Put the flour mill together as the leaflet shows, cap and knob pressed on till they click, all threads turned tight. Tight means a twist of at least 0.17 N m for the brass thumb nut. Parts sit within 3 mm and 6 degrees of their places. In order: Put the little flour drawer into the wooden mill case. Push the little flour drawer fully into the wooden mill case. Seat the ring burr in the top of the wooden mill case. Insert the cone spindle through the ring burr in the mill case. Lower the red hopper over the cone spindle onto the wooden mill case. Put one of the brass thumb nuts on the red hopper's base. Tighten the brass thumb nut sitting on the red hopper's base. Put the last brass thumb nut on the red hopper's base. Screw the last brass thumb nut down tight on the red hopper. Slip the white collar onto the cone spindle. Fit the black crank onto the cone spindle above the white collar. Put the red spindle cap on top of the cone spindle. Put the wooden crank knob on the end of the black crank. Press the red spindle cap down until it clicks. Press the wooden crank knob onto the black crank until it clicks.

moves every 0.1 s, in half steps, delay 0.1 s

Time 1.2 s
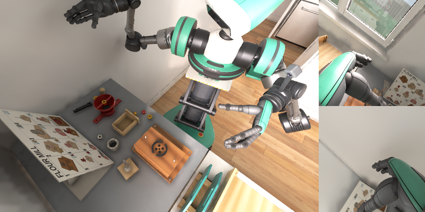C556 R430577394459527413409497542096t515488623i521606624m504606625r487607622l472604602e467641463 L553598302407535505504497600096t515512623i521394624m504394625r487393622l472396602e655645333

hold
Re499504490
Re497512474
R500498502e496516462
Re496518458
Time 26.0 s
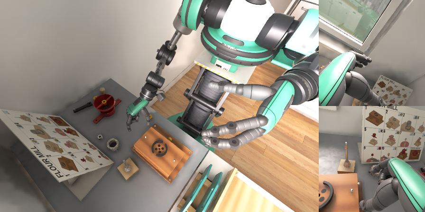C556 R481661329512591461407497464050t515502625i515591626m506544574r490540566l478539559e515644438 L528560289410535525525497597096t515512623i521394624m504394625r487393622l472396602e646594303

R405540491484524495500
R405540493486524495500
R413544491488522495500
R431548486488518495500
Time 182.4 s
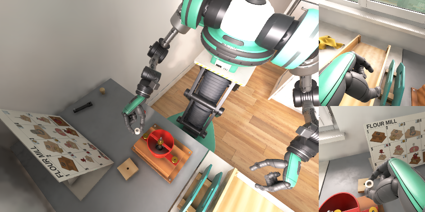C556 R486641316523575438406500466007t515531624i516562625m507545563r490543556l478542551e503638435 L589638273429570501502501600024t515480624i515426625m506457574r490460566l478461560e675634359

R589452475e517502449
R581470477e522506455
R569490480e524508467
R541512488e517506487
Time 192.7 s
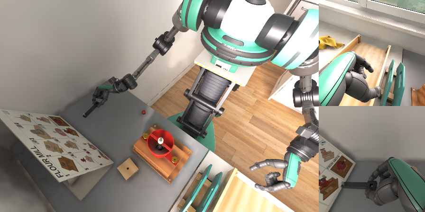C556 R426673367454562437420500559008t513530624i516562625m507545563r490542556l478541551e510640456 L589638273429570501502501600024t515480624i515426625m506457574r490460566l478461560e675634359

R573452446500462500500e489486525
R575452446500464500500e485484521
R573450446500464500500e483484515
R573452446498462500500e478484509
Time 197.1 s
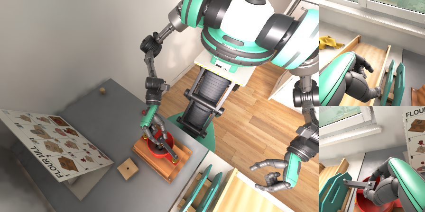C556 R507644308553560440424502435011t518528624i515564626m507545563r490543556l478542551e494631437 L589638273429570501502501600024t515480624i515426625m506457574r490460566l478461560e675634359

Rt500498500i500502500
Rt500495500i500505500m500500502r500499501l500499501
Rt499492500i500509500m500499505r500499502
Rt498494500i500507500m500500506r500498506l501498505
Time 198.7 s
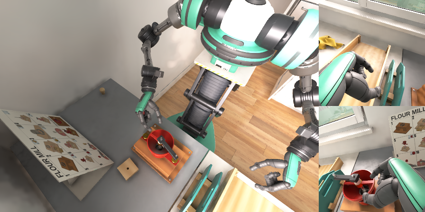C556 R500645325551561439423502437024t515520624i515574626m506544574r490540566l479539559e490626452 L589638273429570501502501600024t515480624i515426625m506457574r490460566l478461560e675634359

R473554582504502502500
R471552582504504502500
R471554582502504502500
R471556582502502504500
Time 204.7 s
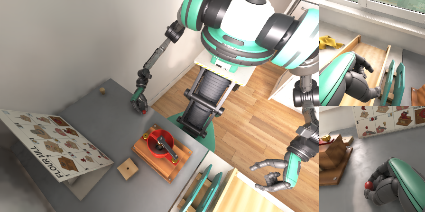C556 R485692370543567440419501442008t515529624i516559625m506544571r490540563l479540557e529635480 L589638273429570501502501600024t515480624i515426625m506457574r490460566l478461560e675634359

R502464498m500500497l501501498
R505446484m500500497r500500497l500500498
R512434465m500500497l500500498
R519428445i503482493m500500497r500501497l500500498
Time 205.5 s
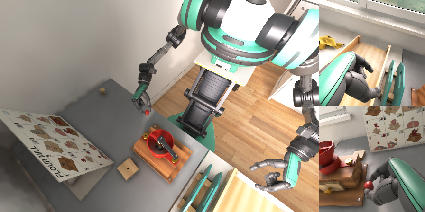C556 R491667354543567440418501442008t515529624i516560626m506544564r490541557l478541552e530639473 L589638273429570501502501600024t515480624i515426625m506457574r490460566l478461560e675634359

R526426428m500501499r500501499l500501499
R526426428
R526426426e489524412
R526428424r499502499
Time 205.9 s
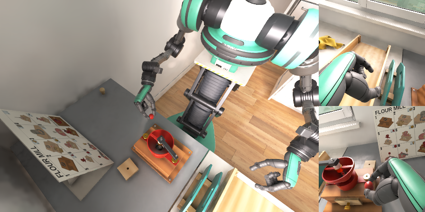C556 R497651338543567440418501442008t515529624i516560626m506545563r490542556l478542551e529645458 L589638273429570501502501600024t515480624i515426625m506457574r490460566l478461560e675634359

R528430422
R528432420e467496412
R527440418e453486418
R528460422e450480435
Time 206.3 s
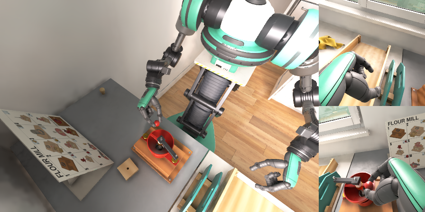C556 R503637321543567440419501442008t515529624i516560626m506545563r490543556l478542551e524647438 L589638273429570501502501600024t515480624i515426625m506457574r490460566l478461560e675634359

R522484435e465484448
R512508461e489494477
R505524488e504502502
R502518500
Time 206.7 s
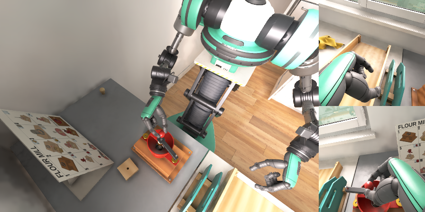C556 R507635309543568440418501442008t515529624i516560626m506545563r490543556l478542551e517644427 L589638273429570501502501600024t515480624i515426625m506457574r490460566l478461560e675634359

hold
hold
Rt503518495i502483494
hold
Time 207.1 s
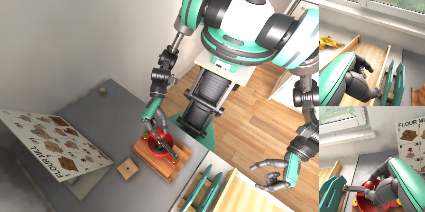C556 R507636309543567440418501442008t515529624i516560626m506545563r490543556l478542551e518645428 L589638273429570501502501600024t515480624i515426625m506457574r490460566l478461560e675634359

R498502498502500498500
R494506496504500496500
R494508496
R498508498
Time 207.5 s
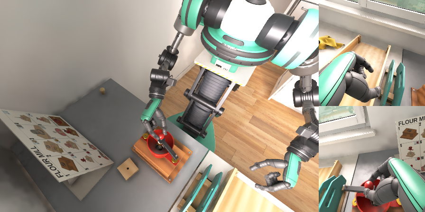C556 R506637309544567441419503442008t517530624i515560626m506545563r490543556l478542551e518644427 L589638273429570501502501600024t515480624i515426625m506457574r490460566l478461560e675634359

R500510500
R500512500
R500512500
R500512500
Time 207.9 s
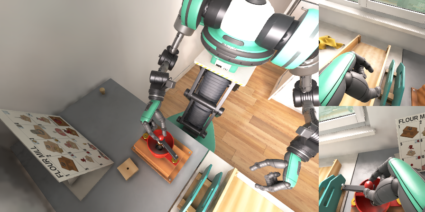C556 R506640309544567441419503442008t517530624i515560626m506545563r490543556l478542551e518645427 L589638273429570501502501600024t515480624i515426625m506457574r490460566l478461560e675634359

hold
hold
hold
Rt500517495i503482493
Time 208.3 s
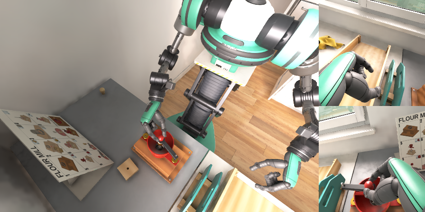C556 R506641309544567441419503442008t517530624i515560626m506545563r490543556l478542551e519645428 L589638273429570501502501600024t515480624i515426625m506457574r490460566l478461560e675634359

Rt500508498i502490497
Rt501500500i500500501
Rt500499500i500501500
Rt500499500i499501500
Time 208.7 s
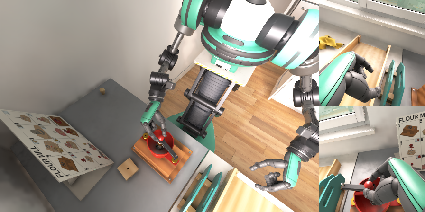C556 R506641309544567441419503442010t517528624i516562627m506545563r490543556l478542551e518645428 L589638273429570501502501600024t515480624i515426625m506457574r490460566l478461560e675634359

Rt500498500i500502499
Rt500498500i500503500
Rt499493500i500509499m500498503r500498504l500498503
Rt499495500i500507500m500499503r500499504l500499503
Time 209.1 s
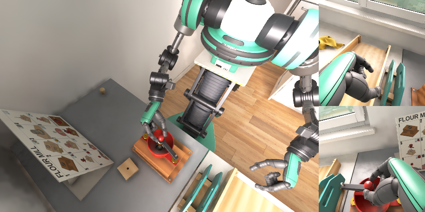C556 R506641309544568441419503442014t517526625i515564626m506545563r490543556l478542551e518645428 L589638273429570501502501600024t515480624i515426625m506457574r490460566l478461560e675634359

Rt499498500m500499507r500498507l501497504
Rt499501500i500501500m500499507r500500504l501499505
Rm500500506r500500503l500500503
Rt499501500m500500503r500500502l500500503
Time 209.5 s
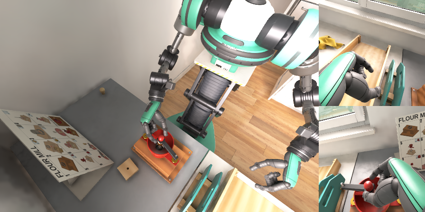C556 R506641309544568441419503442019t516523625i515570626m506543571r490541563l478539557e518645428 L589638273429570501502501600024t515480624i515426625m506457574r490460566l478461560e675634359

Rm500500502r500500502
Rm500500502
Rr500500501l501500501
R498492504t500495500i500505500r500499501
R495476510t500493500i500507500
R481472523500504500500r500499501
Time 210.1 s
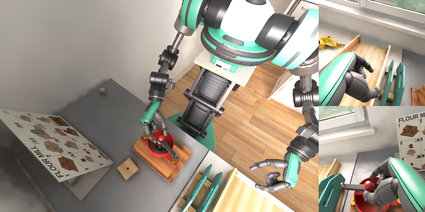C556 R506640309544567441419503442020t515522625i515572626m506543574r490541565l479539559e518645428 L589638273429570501502501600024t515480624i515426625m506457574r490460566l478461560e675634359

R464478542500510500500t500496500
R449496561502516500500
R438514572502522500500
R434528574500524500500
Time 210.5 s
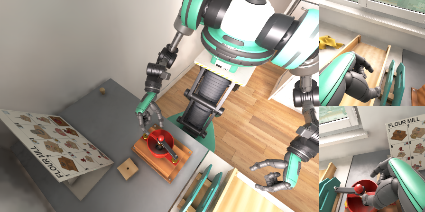C556 R499636317540568438415503448029t515516625i515577626m506543574r490540566l479539559e517645433 L589638273429570501502501600024t515480624i515426625m506457574r490460566l478461560e675634359

R434532574500524500500
R434532576502526502500
R434532576502526502500
R434532574502524500500e517494557
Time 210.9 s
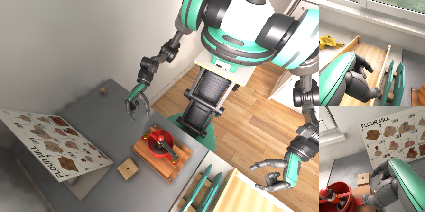C556 R484643333528568432407503464029t515516625i515577626m506543574r490540566l479539559e521646447 L589638273429570501502501600024t515480624i515426625m506457574r490460566l478461560e675634359

R434530574500524500500e517494551
R432530574500526502500e523494545
R434532574502526502500
R434530574502526500500
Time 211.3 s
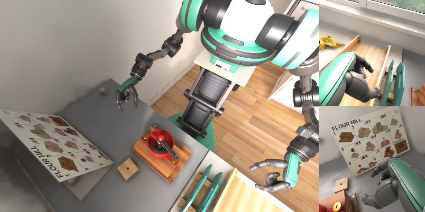C556 R469649349515569429402503482029t515516625i515577626m506543574r490540566l479539559e525645459 L589638273429570501502501600024t515480624i515426625m506457574r490460566l478461560e675634359

R434532574502526500500
R434532574502526502500
R434532574502526502500
R434532574502524500500
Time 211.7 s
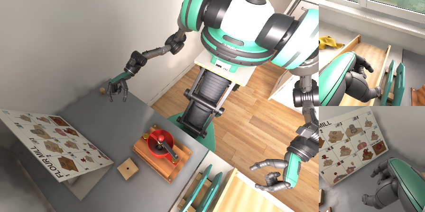C556 R454656365501569428400502501029t515516625i515577626m506543574r490540566l479539559e530644464 L589638273429570501502501600024t515480624i515426625m506457574r490460566l478461560e675634359

R432530574500524500500e507498510
R432530574500526500500e504498506
R434532574502526502500e504500500
R434530574502526502500e502502494
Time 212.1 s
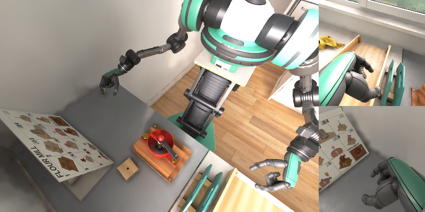C556 R439663381488570429402503519029t515516625i515577626m506543574r490540566l479539559e532643466 L589638273429570501502501600024t515480624i515426625m506457574r490460566l478461560e675634359

R434532572502526500500e497504490
R440534567502524500500e495504488
R449540559502520502500e497506488
R466542544500514502500e501506490
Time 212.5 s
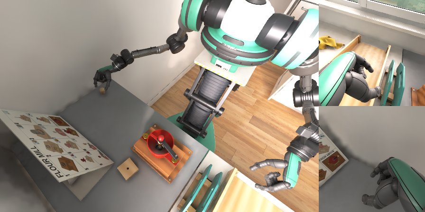C556 R424670396475571434407502536029t515516625i515577626m506543574r490540566l479539559e531643465 L589638273429570501502501600024t515480624i515426625m506457574r490460566l478461560e675634359

R487542525e506504492
R499528510e506502496
R502512502e504502498
R502504500e502502498
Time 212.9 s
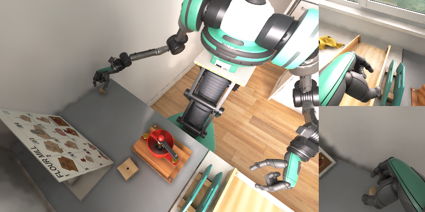C556 R420678402471570435409501542029t515516625i515577626m506543574r490540566l479539559e531644464 L589638273429570501502501600024t515480624i515426625m506457574r490460566l478461560e675634359

Re500500498
hold
R502504502502502500500
R506514504
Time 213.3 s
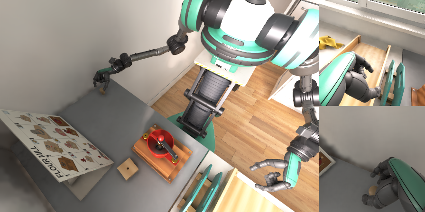C556 R420679402471570435409501542029t515516625i515577626m506543574r490540566l479539559e532644464 L589638273429570501502501600024t515480624i515426625m506457574r490460566l478461560e675634359

R508522504
R506526506502500500500
R502526506
R502524506
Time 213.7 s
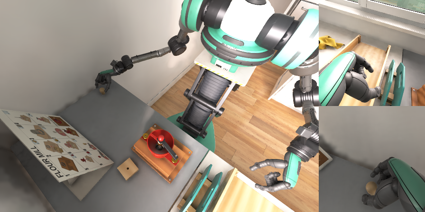C556 R421684403470571437410500543029t515516625i515577626m506543574r490540566l479539559e534645463 L589638273429570501502501600024t515480624i515426625m506457574r490460566l478461560e675634359

R502516502
hold
hold
hold
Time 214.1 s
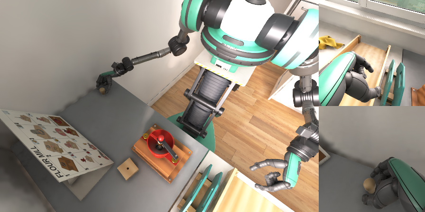C556 R422687404470572437410500543029t515516625i515577626m506543574r490540566l479539559e534645462 L589638273429570501502501600024t515480624i515426625m506457574r490460566l478461560e675634359

hold
Rt500504500i499497500
Rt500506500i499495500
Rt500506500i500494500
Rt500505500i500493500
Rt500505500i500493500
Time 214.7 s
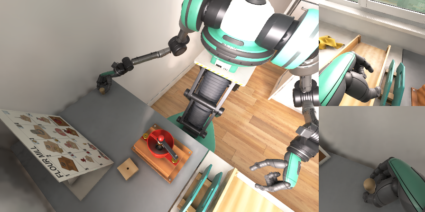C556 R422686404470571437410500543021t515521625i515572626m506543574r490540566l479539559e534645462 L589638273429570501502501600024t515480624i515426625m506457574r490460566l478461560e675634359

Rt500504500i500493500
Rt500505500i500493500
Rt500502500i500498500
Rt500508498i501492497m500500499r500500499
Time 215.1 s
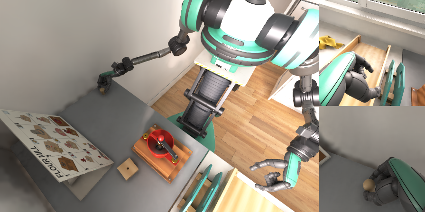C556 R422686404470571437410500543015t515525625i515566626m506543574r490540566l479539559e534645462 L589638273429570501502501600024t515480624i515426625m506457574r490460566l478461560e675634359

Rt501515496i502484495m500500497r500500497l500500498
R500498500t502521494i504479493
R500484500m500500497r500500497l501500497
R502466498t502521493i503480493m500500497r500500497
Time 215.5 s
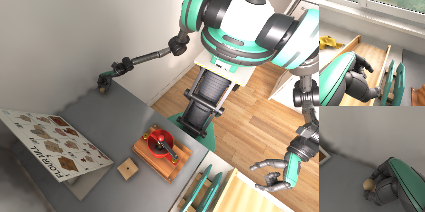C556 R422686404470571437410500543013t515526624i516564625m506543572r490540563l479539557e534645462 L589638273429570501502501600024t515480624i515426625m506457574r490460566l478461560e675634359

R515452483500496500500m500500497l501501498e501494514
R532444466502492500500t502521494m500500497r500500497l500500498
R547442447502488500500
R558446435502486500500m500500497r500501497l500500498
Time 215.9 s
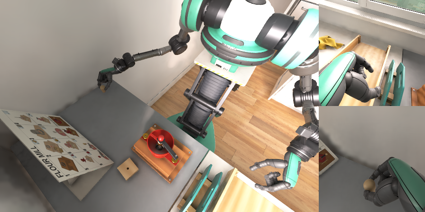C556 R426676399473572436408500539012t515526624i515564625m507544568r490540560l479540555e535644464 L589638273429570501502501600024t515480624i515426625m506457574r490460566l478461560e675634359

R562450428502486502500
R562450426502486502500m500500497r500501498l500501498e512504491
R562448428502484500500e496500500
R562448430502484500500e490500501
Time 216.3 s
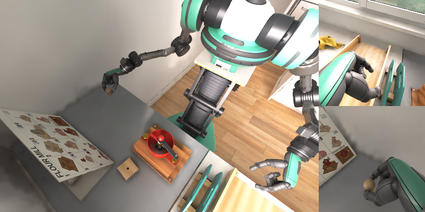C556 R440665384479573435405498530012t515526624i515564625m507544565r490541558l478540552e539645462 L589638273429570501502501600024t515480624i515426625m506457574r490460566l478461560e675634359

R562450428502484500500m500501498r500501499l500501499e491504488
R562450428500484500500e483504487
R562448428500484502500e477504483
R562450428502484502500m500501500r499501499e478506473
